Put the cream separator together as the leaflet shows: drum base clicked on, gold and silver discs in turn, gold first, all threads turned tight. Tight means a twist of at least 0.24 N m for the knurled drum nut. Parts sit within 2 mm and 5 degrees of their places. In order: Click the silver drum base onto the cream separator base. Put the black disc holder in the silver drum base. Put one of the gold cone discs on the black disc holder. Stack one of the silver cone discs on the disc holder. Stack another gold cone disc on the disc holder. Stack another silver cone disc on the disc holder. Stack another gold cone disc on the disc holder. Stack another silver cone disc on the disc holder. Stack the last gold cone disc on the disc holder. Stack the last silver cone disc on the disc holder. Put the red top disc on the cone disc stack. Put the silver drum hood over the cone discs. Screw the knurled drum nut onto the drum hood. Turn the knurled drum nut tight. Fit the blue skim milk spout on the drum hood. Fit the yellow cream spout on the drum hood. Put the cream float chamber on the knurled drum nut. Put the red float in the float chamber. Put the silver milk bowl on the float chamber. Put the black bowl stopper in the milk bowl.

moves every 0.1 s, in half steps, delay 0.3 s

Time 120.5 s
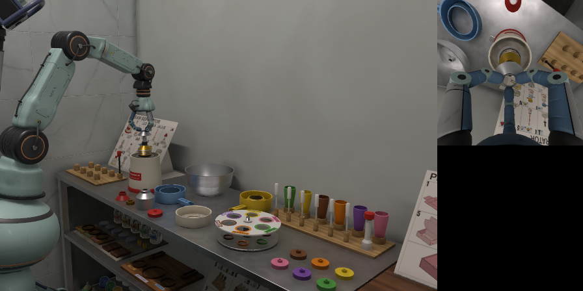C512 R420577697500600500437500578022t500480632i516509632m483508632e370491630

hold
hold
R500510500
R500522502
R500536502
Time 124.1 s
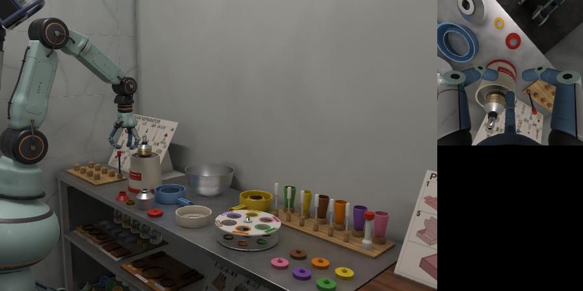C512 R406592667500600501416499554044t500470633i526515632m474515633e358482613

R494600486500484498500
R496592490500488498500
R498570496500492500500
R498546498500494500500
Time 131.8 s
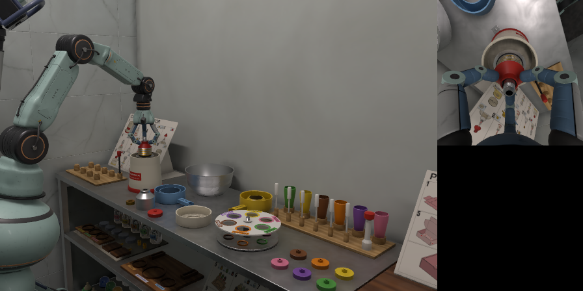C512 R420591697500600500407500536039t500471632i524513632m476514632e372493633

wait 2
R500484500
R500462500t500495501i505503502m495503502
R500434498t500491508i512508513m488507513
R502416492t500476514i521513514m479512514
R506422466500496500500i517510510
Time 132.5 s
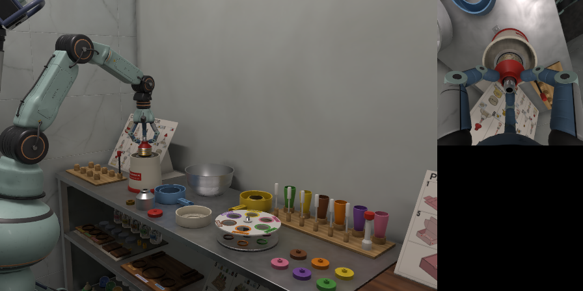C512 R420587697500600500407500536042t500471633i525514633m475515633e372493632

R510444438
R514488418500496500500
R514532412500496500500
R514556412498496500500
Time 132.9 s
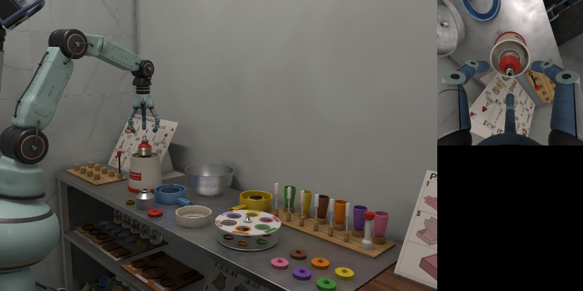C512 R421571690500600500406500534087t500448647i545526647m455526647e367488625

R514564418
R514570422498498500500
R512570424
R512570424500498500500
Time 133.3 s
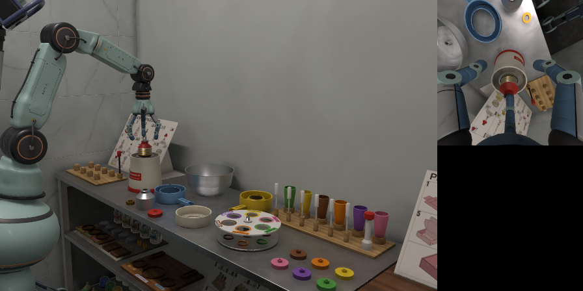C512 R424582671500600501405500531089t500447647i546526647m454526647e365484617

R512572422500496500500
R512572424
R512570426498498498500
R512564430
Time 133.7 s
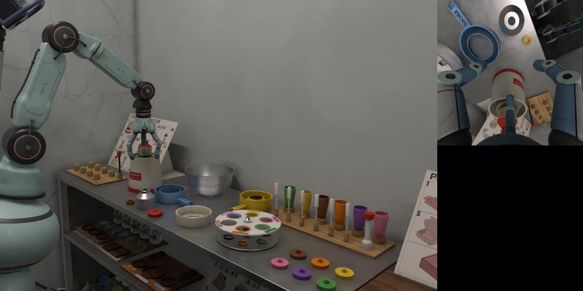C512 R427596656499600501405499530089t500447647i546526647m454526647e366485616

R510554440
R506538458
R504524474500498500500
R502512486
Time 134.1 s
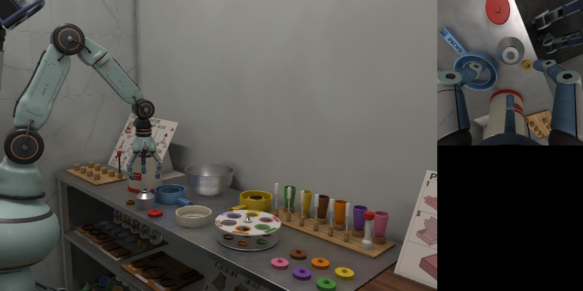C512 R430612639500600500404500529089t500447647i546526647m454526647e374487615

hold
R500502498
hold
hold
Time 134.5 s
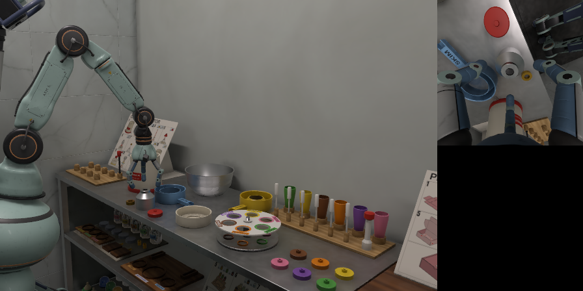C512 R431615635500600501404499528089t500447647i546526647m454526647e376488615

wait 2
R502510502
R502522502
R502540502
R500554500
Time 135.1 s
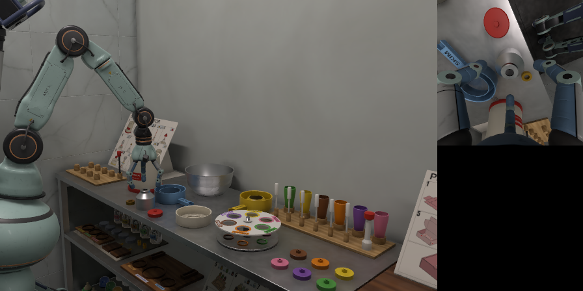C512 R431616635500600500404500528089t500447647i546526647m454526647e377488615

R500556500
R500548500
R500532500
R500520500
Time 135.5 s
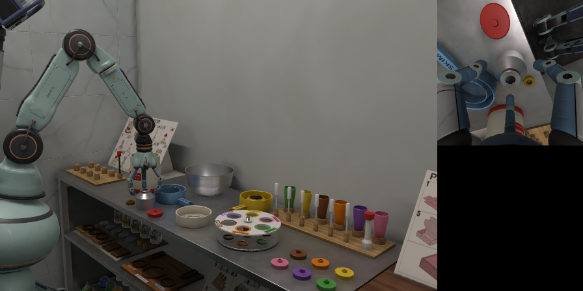C512 R431625635499600500404499528089t500447647i546526647m454526647e384493618

hold
hold
R500500500
Rt500511497i490494496m510494496
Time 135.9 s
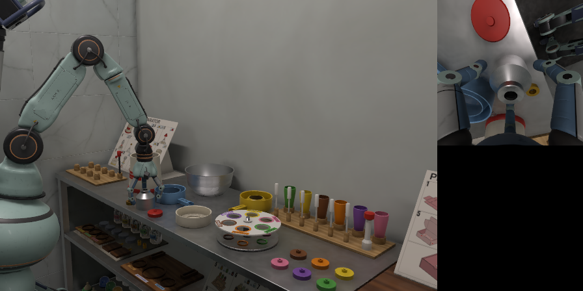C512 R431632635500600500404499528089t500447647i546526647m454526647e387496620

Rt500512496
Rt500512494i489494493m511494493
Rt500507494i494496494m506496494
Rt500504500i495497500m505497500
Rt500509501i488493500m512493500
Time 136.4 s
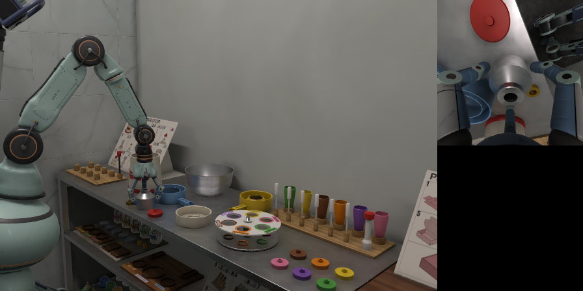C512 R431632635500600500404500528070t500458644i537521643m463521643e387496620

Rt500514499i481489497m519489497
Rt500516496i479488494m521488494
hold
hold
